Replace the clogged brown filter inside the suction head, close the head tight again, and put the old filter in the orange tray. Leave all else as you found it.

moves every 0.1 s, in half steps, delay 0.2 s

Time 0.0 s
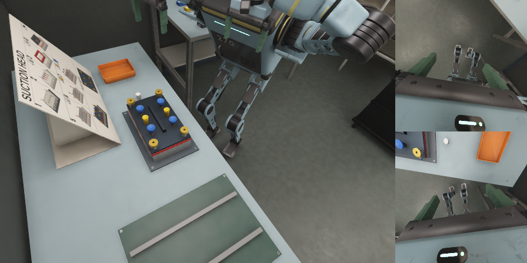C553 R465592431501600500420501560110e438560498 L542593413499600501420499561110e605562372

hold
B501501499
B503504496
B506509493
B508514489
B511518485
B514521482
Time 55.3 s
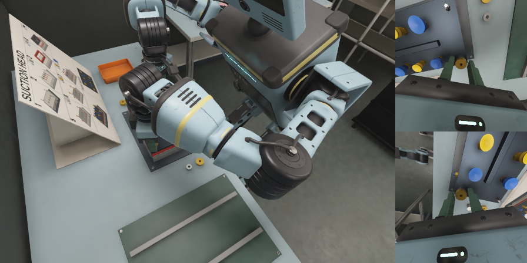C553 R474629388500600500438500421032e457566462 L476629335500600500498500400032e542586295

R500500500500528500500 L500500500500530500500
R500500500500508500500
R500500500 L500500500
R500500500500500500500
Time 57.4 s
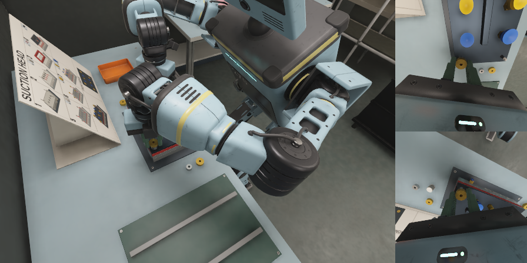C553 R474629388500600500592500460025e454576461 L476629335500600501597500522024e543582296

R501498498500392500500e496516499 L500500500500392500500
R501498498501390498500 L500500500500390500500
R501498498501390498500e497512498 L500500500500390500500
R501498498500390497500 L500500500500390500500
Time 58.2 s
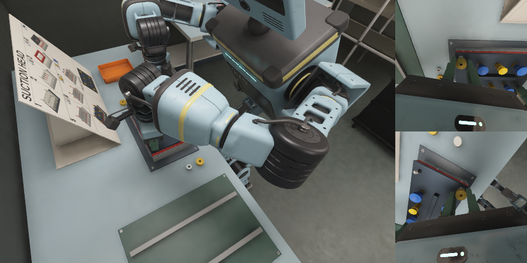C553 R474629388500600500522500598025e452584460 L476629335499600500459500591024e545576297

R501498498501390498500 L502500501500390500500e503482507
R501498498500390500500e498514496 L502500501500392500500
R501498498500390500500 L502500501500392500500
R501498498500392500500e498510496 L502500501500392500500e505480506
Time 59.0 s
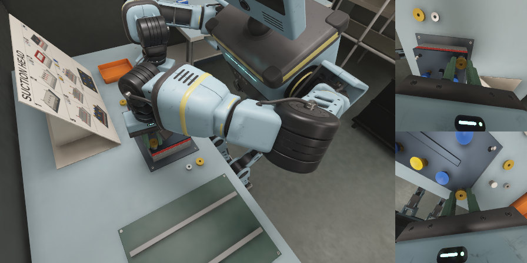C553 R474629388499600500401499516025e451590459 L476629335500600500411500454024e546568300

R503500500501532498500 L500500500500532500500
R502502501500570500500e502486501 L498500499500570500500
R500502500500596500500 L498502499500596500500e497518493
R500500500500608500500 L500500500500608500500
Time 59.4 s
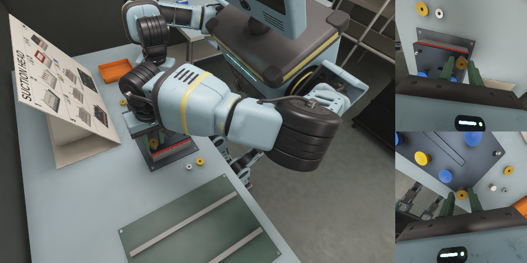C553 R474628388500600500402500520032e450591458 L476629335500600500409500457032e546567300

R500500500500610500500 L500498500500610500500e499518492
R500500500499610502500 L501500498500610500500
R500500500499610502500 L500500500501610498500e496516495
R499500502500610500500 L500500500501610498500
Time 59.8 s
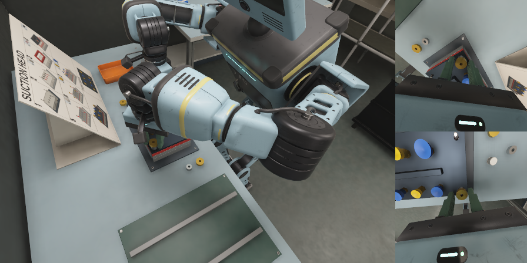C553 R474629388500600500447500585032e451588459 L476629335500600500407500536032e545571299

R499498502500610500500e504480505 L500500500500608500500
R500500500499610502500 L500502500500610500500
R500500500499608502500 L500500500501610498500e497512498
R500500500498610499500 L500500500501608498500
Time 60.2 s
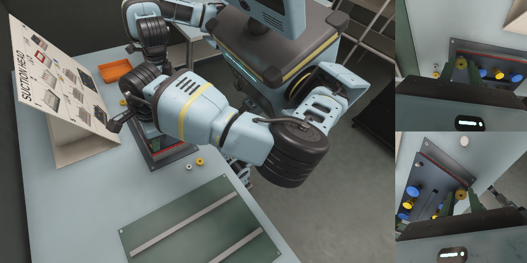C553 R474629388500600500527500596032e451584460 L476629335500600500464500593032e545575297

R500500500498610499500 L500500500500608500500
R500500500500608500500e505478503 L500500500500610500500e500512497
R500500500499610502500 L500500500500610500500
R500500500499610502500 L500500500500608500500
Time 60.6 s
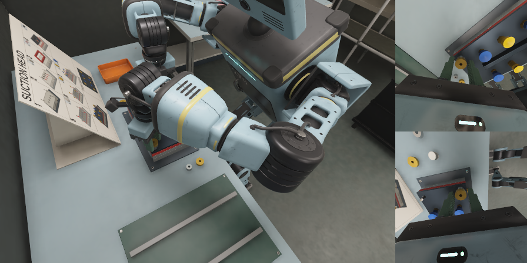C553 R474629388500600500589500545032e452581461 L476629335500600500545500589032e544579296

R500500500500610500500 L500500500501610498500e500512497
R498500499500608500500e507478500 L500500500501610498500
R500500500500608500500 L500500500500608500500
R500498500500610500500 L500500500500610500500e500512497
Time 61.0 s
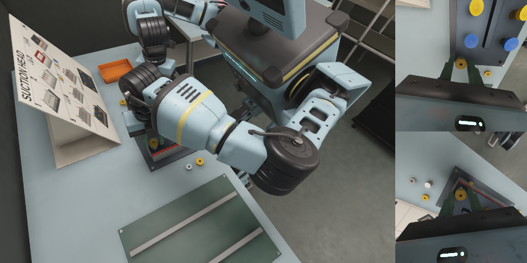C553 R474629388500600500593500464032e453577461 L476629335500600500596500527032e543582296

R500500500500608500500 L500500500500610500500
R500500500499608502500 L498500499500608500500e498510499
R499500502500610503500e510474503 L500500500501608498500
R499500502500610500500 L500500500501610498500
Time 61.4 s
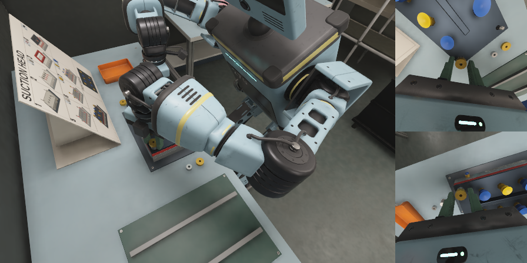C553 R474629388500600500537500407032e455572462 L476629335500600500585500447032e543584295

R500500500500610500500 L500500500500610500500e498510499
R500500500500610500500 L500502500500610500500
R500500500499606502500e513472499 L500500500502606501500e500504500
R500500500500582500500 L499500502501582498500
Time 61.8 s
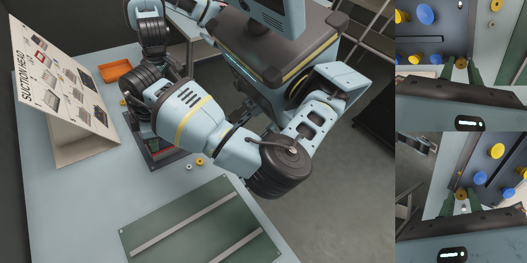C553 R474629388500600500456500410032e457567462 L476629335500600500518500402032e542586295

R500500500500556500500 L500500500500556500500
R499500502500528500500 L500502500500528500500
R500500500500508500500 L500500500500508500500
hold
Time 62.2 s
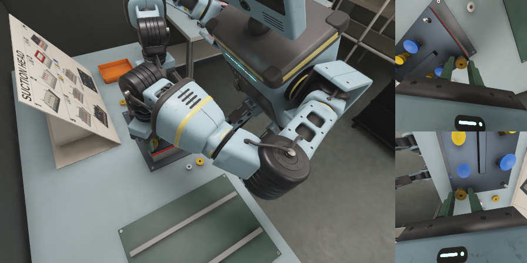C553 R474629388500600500415500447032e459563462 L476629335500600500464500407032e542588295

hold
R500500500500480500487 L500500500500480500487
R500500500500456500500 L501500498500456500500
R500500500500428500500 L501500498500428500500e503492500
R500500500500404500500 L500500500500404500500
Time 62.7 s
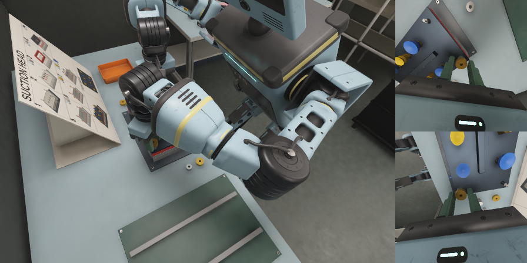C553 R474628388500600500418500443025e459563462 L476629335500600500468500405029e542588295

R500500500501392498494e494516498 L500500500500392500500e503488500
R500500500501390498500 L500500500499390502495
R500500500500390500500 L500500500499390502500
R501500498500390500500 L500500500500390500500e502490501
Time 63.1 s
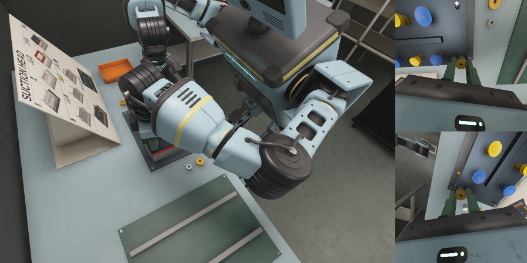C553 R474628388500600500470500404024e457567462 L476629335500600501534501406023e542586295

R501500498501390498500 L500500500500390500500
R503500500501390498500 L500500500500390500500e503482502
R503500500500390500500 L500500500500390500500
R503500500500392500500e494516498 L500500500498392499500
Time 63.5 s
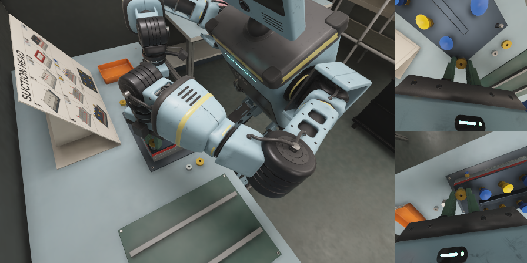C553 R474628388500600500551500414024e455573462 L476629335500600501592500461023e543584295

R503500500501390498500 L500500500498392499500
R503500500501390498500 L500500500497390500500
R503500500500390497500e496518499 L500500500499390502500e504486501
R503500500500390497500 L500500500499390502500
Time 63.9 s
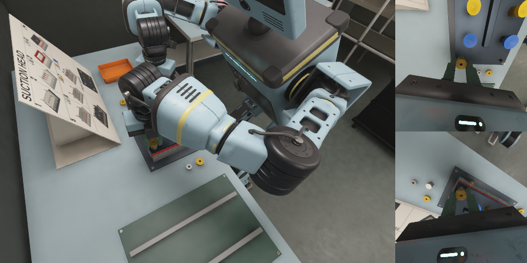C553 R474628388499600500598501480024e453577461 L476629335500600501591500542023e543581296

R503500500501390498500 L500500500500390500500e502484504
R501500498501390498500 L500500500500390500500
R501500498501390498500e496516499 L500500500500390500500
R500500500500392500500 L500500500498392499500
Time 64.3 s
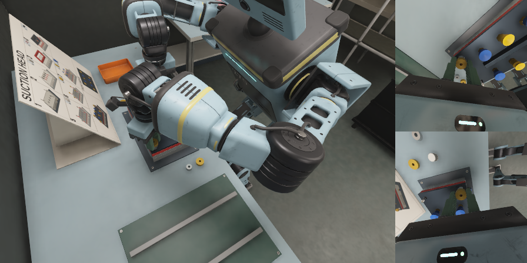C553 R474628388500600500581500559024e452581460 L476629335500600501529499596023e544578296

R500500500500390500500 L500500500498392499500e503480507
R500500500501390498500 L500500500497390500500
R501500498501390498500e498512496 L500500500497390500500
R501500498501390498500 L502500501500390500500e503480507
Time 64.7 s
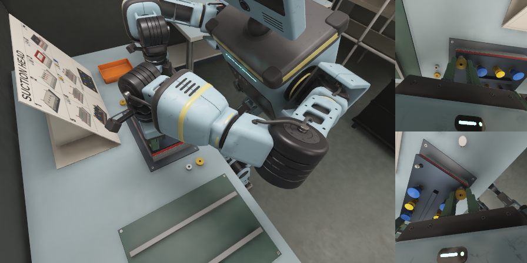C553 R474628388499600500511500599024e451585460 L476628335500600501449499586023e545575297

R501500498500392500500 L502500501500392500500
R501500498500392500500 L502500501500392500500
R501500498500390500500 L502500501500390500500e504478508
R502500497500394500500 L502500501498394499500
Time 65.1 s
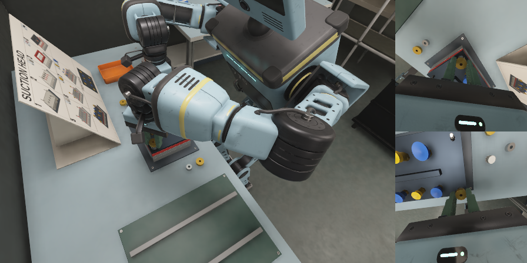C553 R474628389500600500434500575024e451588459 L476628335500600500402500521023e545571298

R502500497501416498500 L502500501498418499500
R502500497501448498510e500504497 L502500501500448500510
R502500497498492499509 L502500501500492500509
R502500497498532499500 L502500501500532500500
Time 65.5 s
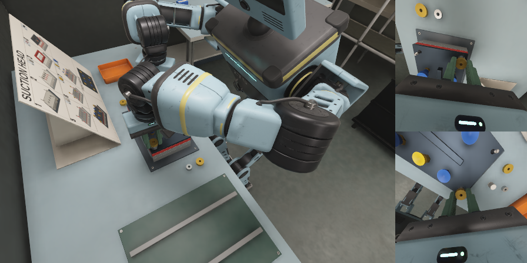C553 R474628389500600501400499510024e450591458 L476628335500600500414500448023e546567300

R500500500500570500500 L500500500500570500500e497510498
R499500502500596500500e501482506 L498500499500596500500
R500500500500606500500 L500500497500608500500
R500498500500610500500 L500500500500610500500
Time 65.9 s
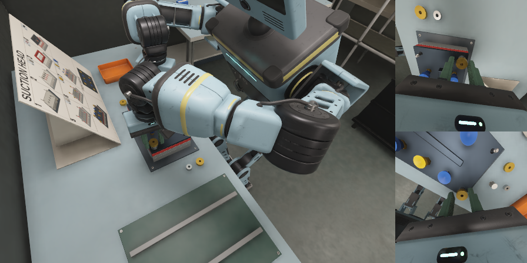C553 R474628388500600500404500529033e451591458 L477628335500600500406500465032e546568300

R500500500500610500500 L500500500500608500500e497518493
R500500500499610502500 L500500500501610498500
R500500500500608500500e504482505 L500500500501610498500e498512496
R499500502500610500500 L500500500500610500500
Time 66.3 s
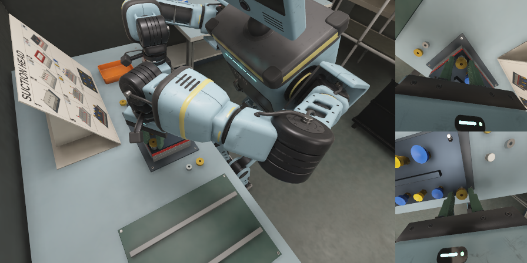C553 R474628388500600500456500590033e451587459 L476628335500600500411500545032e545573298

R499500502499610502500 L500500500500608500500
R500500500500608500500 L500500500501608498500e495518497
R500500500500608500500 L498500499500608500500
R500500500499610502500e505478503 L500500500500610500500e497514498
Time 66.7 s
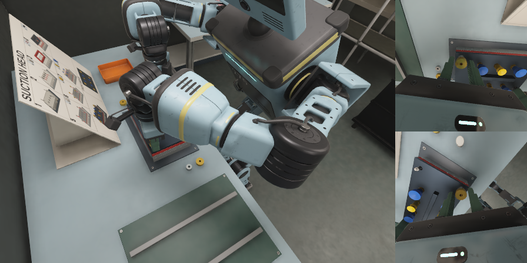C553 R474628388500600500537500593033e452584460 L477628335500600500474500597032e544576297

R500500500499610502500 L500500500501610498500
R500500500500610500500 L500500500500610500500e500510497
R500500500500608500500 L500502500500610500500
R500500500499610502500e507476505 L500500500500610500500
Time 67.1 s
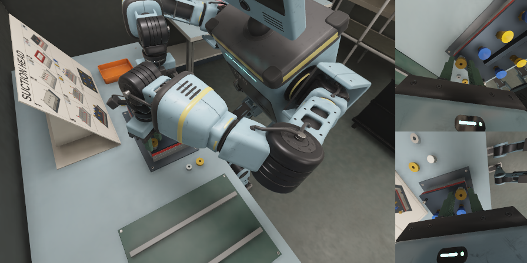C553 R474628388500600500593500536033e452580461 L477628335500600500554500584032e544580296

R500500500499610502500 L500500500501608498500
R500500500500610500500 L500500500500610500500e498508499
R500500500500610500500 L500500500500610500500
R499500502499610502500 L500500500500610500500
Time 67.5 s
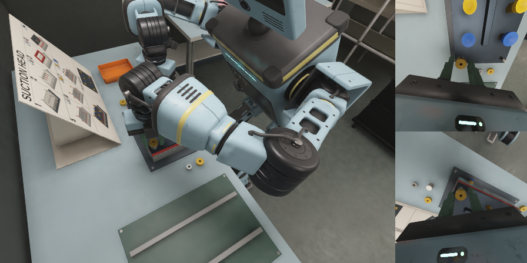C553 R474628388500600500589500455033e454575461 L477628335500600500598500518032e543583296

R500500500499608502500e509474504 L500500500501608498500e498508499
R500500500500608500500 L500500500501608498500
R500498500500608500500 L500500500500608500500
R500500500500610500500 L500502500500610500500e497506500
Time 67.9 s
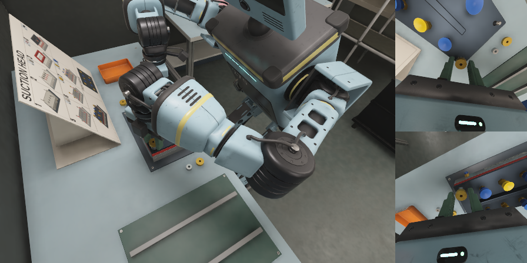C553 R474628388500600500527500404033e455571462 L477628335500600500579500439032e543585295

R500500500499610502500 L500500500500610500500
R499500502499606502500e513474499 L500498500502606501500
R500500500500582500500 L500500500501582498500
R500500500500556500500 L500500500500556500500
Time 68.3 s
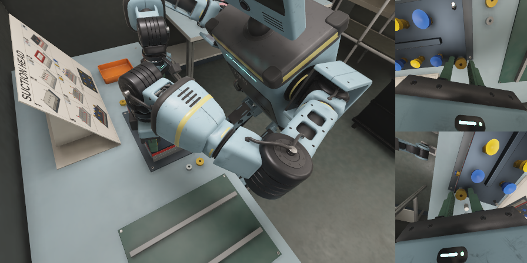C553 R474628388500600500447500415033e457566462 L477628335500600500508500400032e542586295

R500500500500528500500 L499500502500528500500
R500500500 L500500500500508500500
hold
hold
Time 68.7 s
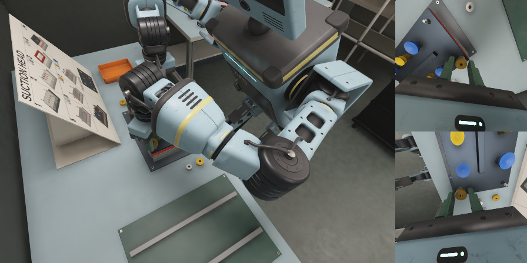C553 R474628388500600500415500447033e459563462 L477628335500600500463500407032e542588295

R500502500500480500487 L500500500500480500487
R500502500500456500500 L500500500500456500500e502490501
R500500500501428498500 L498500499500428500500
R500498500501404498500 L500500500499404502500
